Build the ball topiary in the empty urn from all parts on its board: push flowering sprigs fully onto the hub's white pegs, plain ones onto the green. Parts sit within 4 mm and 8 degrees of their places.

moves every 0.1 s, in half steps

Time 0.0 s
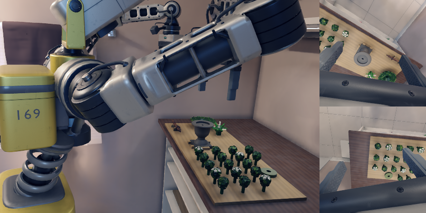C514 R539534429500600500451500587110e541491358 L510529519500600500452500587110e439486526

hold
B500500502
B500500507
B501500514
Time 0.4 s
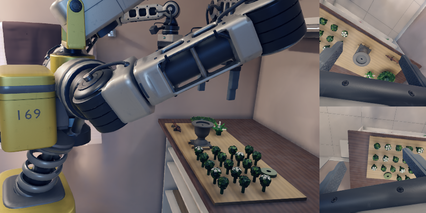C514 R538534430500600500450500587110e541491359 L508529520500600500450500587110e438486526

B502500522
B502500529
L499500501 B502500535
R499500501 B502500541
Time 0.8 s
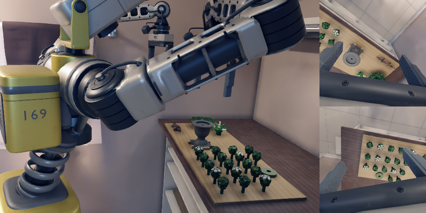C514 R537534440500600500442500582110e546491368 L498529526500600500442500582110e429486526

B502500548
B503500554
L499500501 B504500559
B504500563
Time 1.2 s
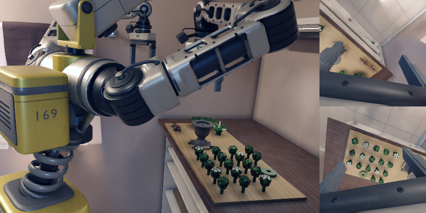C514 R533534455500600500431500572110e553491386 L482529535500600500431500572110e411486524

B504501567
B504501572
R499500501 B504500576
B504500578
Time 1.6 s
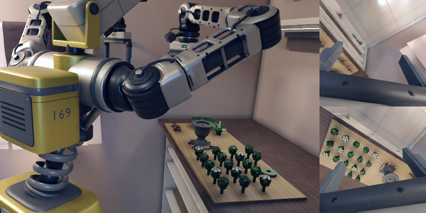C514 R521535478500600500415500553110e557491413 L451529543500600500415500553110e389487516

L499500499 B504500580
B505501581
B505501583
B505500583
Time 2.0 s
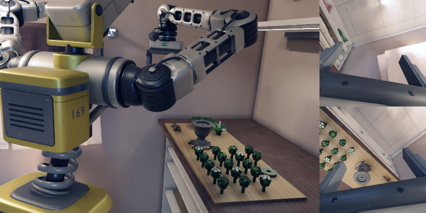C514 R503535497500600500405500530110e554491443 L420529543500600500405500530110e366487501

B504500583
B504500582
B505500580
B505500578
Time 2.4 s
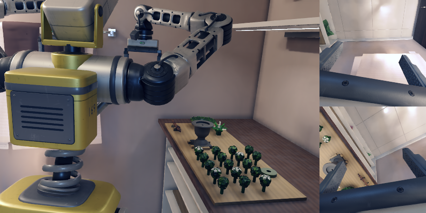C514 R481534512500600500400500506110e545491472 L390529535500600500400500506110e348487481

B504501575
B504501572
B504500568
L501500501 B504500564
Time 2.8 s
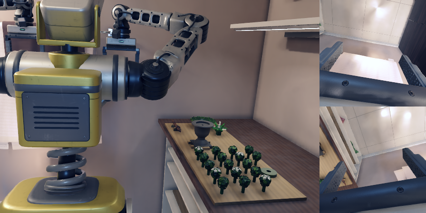C514 R460535519500600500401500484110e530491495 L365529522500600500401500484110e336487460

B503500559
B503500554
B503500548
B502500542
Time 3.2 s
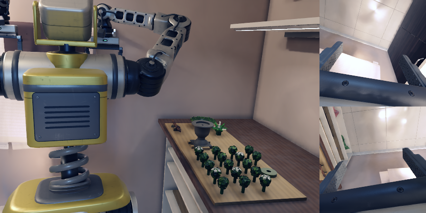C514 R444535522500600500405500468110e516491510 L350529510500600500405500469110e330487443

R501500501 L501500501 B502500535
B502500529
B501500522
L501500501 B501500515
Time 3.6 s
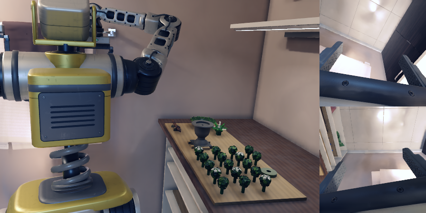C514 R436535523500600500408500461110e507491517 L343529503500600500408500461110e329487434

R501500499 B500500508
R503500500 L501500501 B500500501
B502500494
B504500487
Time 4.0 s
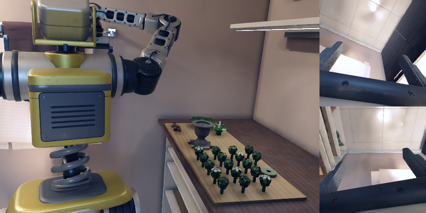C514 R436534523500600500408500461110e507491518 L343529504500600500408500461110e329486433

B505500481
B506500474
B508500468
L501500501 B510500462
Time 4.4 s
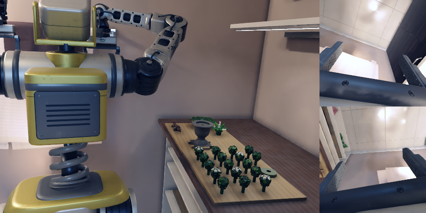C514 R443534526500600500405500469110e513491515 L349529515500600500405500469110e329486445

R501500501 B512500457
L501500501 B513499451
B515499446
B516499441
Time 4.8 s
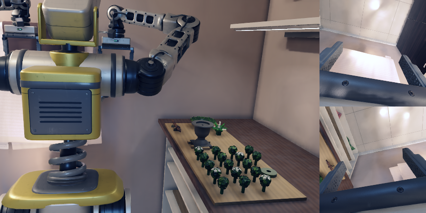C514 R458534530500600500401500484110e524491509 L363529534500600500401500484110e332486467

L501500501 B517499436
B517499432
B519499429
R501500499 B520499425
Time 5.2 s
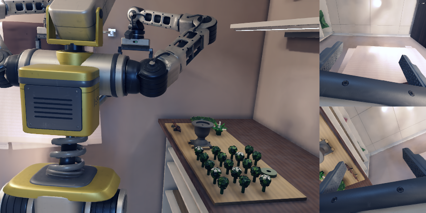C514 R475534532500600500400500502110e538491498 L383529553500600500400500503110e341486496

B520498422
B521498420
B522498419
B522499418
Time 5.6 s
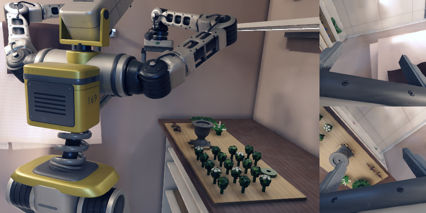C514 R502534529500600500405500530110e551491481 L419529575500600500405500530110e360486528

B522499417
B522498416
B522498416
L503500500 B521498417
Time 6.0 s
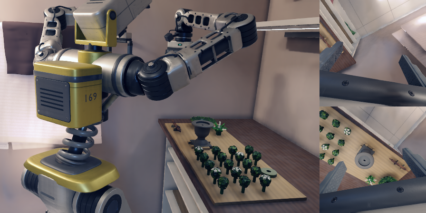C514 R524534520500600500415500553110e560491461 L456529585500600500415500553110e386486555

B521498419
B521498420
B521499422
B520499426
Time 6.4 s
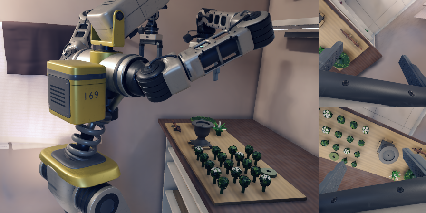C514 R543534506500600500431500572110e563491440 L492529586500600500431500572110e418486573

B519499429
B517499432
B516499436
L497500500 B516499441
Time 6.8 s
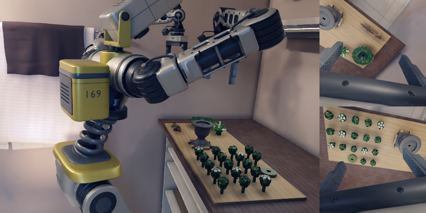C514 R556534491500600500447500585110e562491422 L522529580500600500447500585110e448486583

B515499446
B513499452
B511500457
R499500501 B509500462
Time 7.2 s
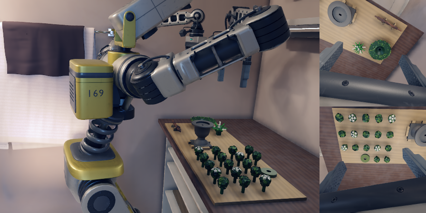C514 R563534480500600500459500591110e559491410 L542529572500600500460500591110e470486585

L499500501 B508500468
B507500475
B505500482
L499500501 B503500488
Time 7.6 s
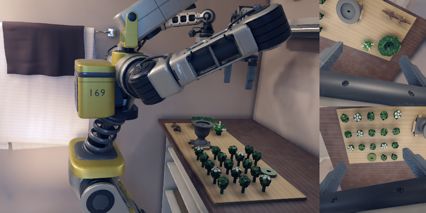C514 R566535474500600500466500594110e556491403 L552529567500600500466500594110e482486586

B502500494
hold
R501500501
hold
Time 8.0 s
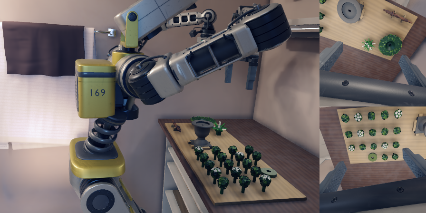C514 R566534474500600500466500594110e556491403 L552529567500600500467500594110e484486586

hold
hold
R515526502500510500460 L494518503501490499460
R532554503500520500460 L488536505502478496460
R545576505500528500467 L484550509503472495460
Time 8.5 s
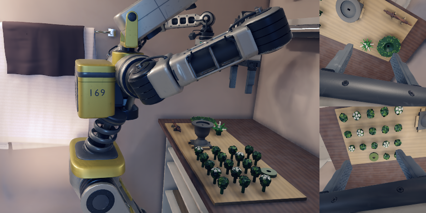C514 R569540474500600500474500596071e558493403 L551533567501600501459500591070e482488588

R551584506500532500500 L481556509505468493462
R554588506500532500500e518530511 L478558509505466493500
R555588504500532500500 L480558510505464493500
R554588506500532500500 L480558510505464493500
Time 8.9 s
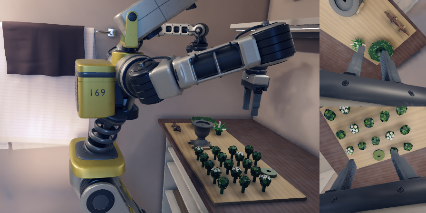C514 R579557475500600500495500600068e562501406 L547544569505600505440499580032e476492592

R554590506501534499500 L478560509505466493500e479530522
R552588504500534497500 L478560509505466493500e485536522
R552588504499532499500 L480558510505466493500e486540520
R554588506500532500500 L480558510505464493500e488534516
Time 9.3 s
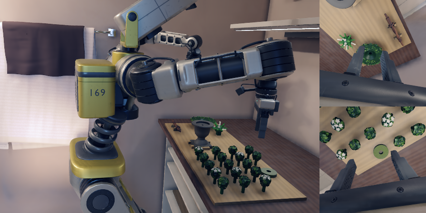C514 R592579476500600500523500597068e566510411 L542558572509599511419501559032e472499597

R554588506501532499500 L480558510505464493500e488528514
R551588506501532499500 L478558509505466493500e489534515
R545590505500528500500 L478558509505466493500e491536514
R532588503499520499500 L480558510505466493500e494534511
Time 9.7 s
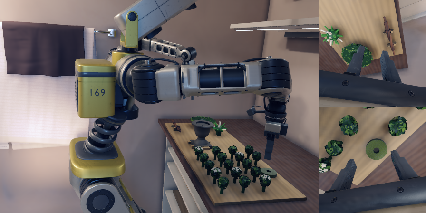C514 R603599477499600500545501589068e569521418 L537571574511598517407504536032e470506600

R517582504500510497500 L480558510505466493500e492538512
R507560502 L477558510505464493500
R500538500 L477558510505464493500
R500518500 L478558509503466492500e497536505
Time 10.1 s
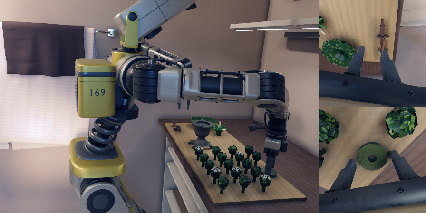C514 R606613478500600500549500587068e570528422 L533584576510597524401508510032e469513602

L478560509503466492500e497538505
L480568510505466493500
L485576508503470495500
L497578503502480496500e526538499
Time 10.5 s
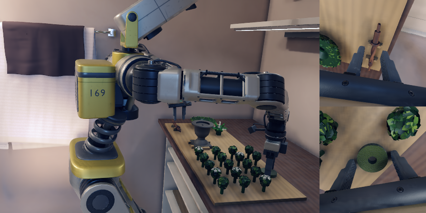C514 R606613478500600500549500587068e570529422 L529599578509595529402513486032e470521602

L506574500501492499500e531536496
L506556497e526526496
L504534499
L500516500
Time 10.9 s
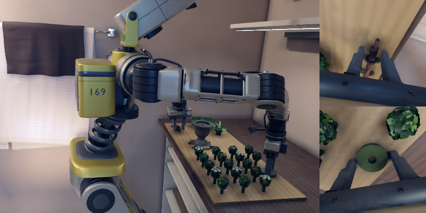C514 R606613478500600500549500587068e570528422 L530612578508595530403514482032e475527602

hold
L500500500
hold
R500500500500500500497
hold
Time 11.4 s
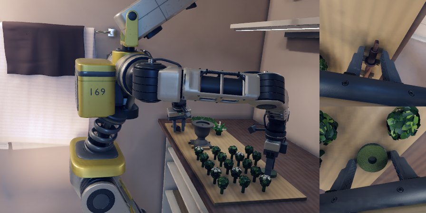C514 R606613478500600500549500587065e570529422 L530612578508595530403514482032e475527602

R500500500500500500497
hold
R500500500500500500497
hold
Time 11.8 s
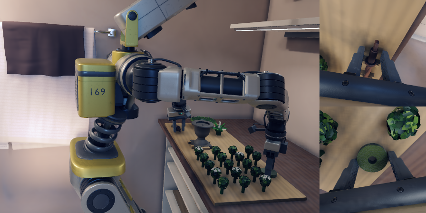C514 R606613478500600500549500587059e570529422 L530612578508595530403514482032e475527602

R500500500500500500497
hold
R500500500500500500497
hold
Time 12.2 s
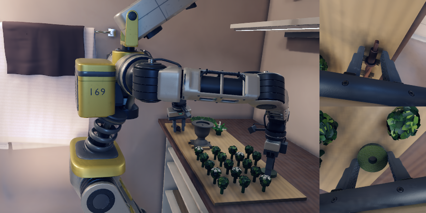C514 R606613478500600500549500587054e570529422 L530612578508595530403514482032e475527602

R500500500500500500497
hold
R500496500500502500500
R500482500500508500500
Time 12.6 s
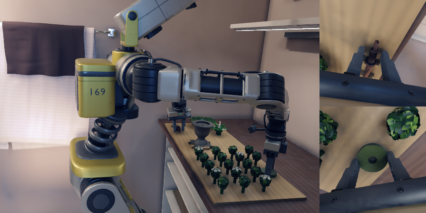C514 R606613478500600500550500587054e570528422 L530612578508595530403514482032e475527602

R500464500500514500500
R499450501500524500500
R494446505500532500500
R485450516500536500500
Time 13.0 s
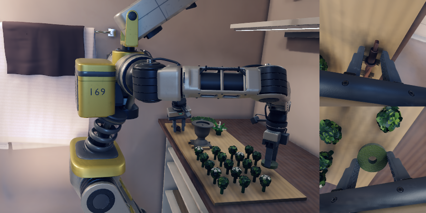C514 R605603478501600500564500577054e570523421 L530612578508595530403514482032e475527602

R473456530500536500500
R459464547500536500500
R449472560499536501500
R441476566500536500500e495474545
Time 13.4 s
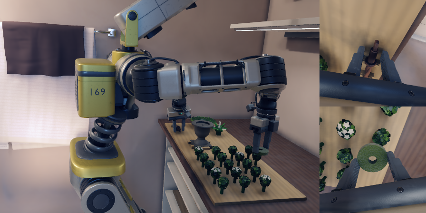C514 R597595488500600500582500557054e569517425 L529612578508595530403514482032e475527602

R437478570500536500500
R437478570500536500500
R437478570501536501500
R438478572501536501500
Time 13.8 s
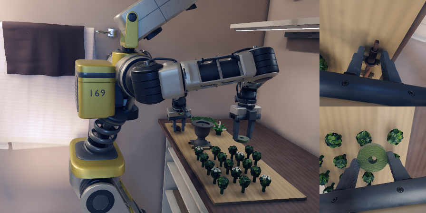C514 R583590503500600500595500532054e567513436 L530612578508595530403514482032e475528602

R437478573500536500500
R437478573500536500500
R437478570500536500500
R437478570500536500500
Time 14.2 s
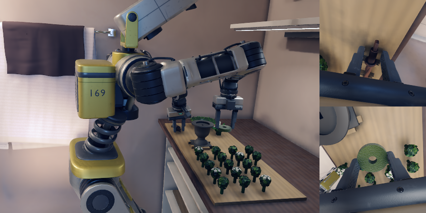C514 R569585519500600499600500506054e563510450 L530612578508595530403514482032e475528602

R438478572501536499500e465482566
R440482570501536499500
R444490564500534500500
R456510547500530500500
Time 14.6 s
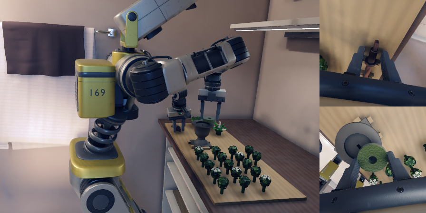C514 R556582534500600500598500479054e555508465 L529612578508595530403514482032e475527602

R471526531500526500500
R489522515501516501500
R498508504
hold
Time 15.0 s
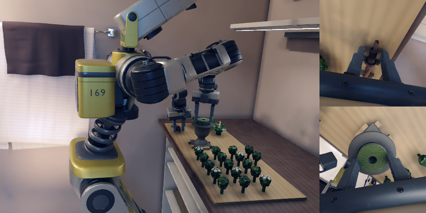C514 R552585538499600500594501466054e552510469 L530612578508595530403514482032e475527602

hold
R497502500
R497504500
R497506500
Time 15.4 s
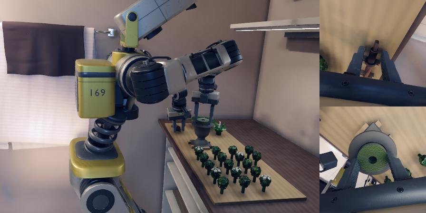C514 R551586538499600500594501467054e552510469 L530612578508595530403514482032e475527602

R499506499
R500506500499500499500
R501506499
R500508500
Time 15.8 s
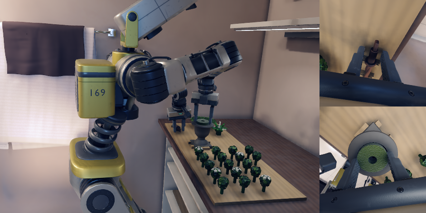C514 R551587538500600499594500467054e552511469 L530612578508595530403514482032e475527602

R500508500
hold
R500502500
hold
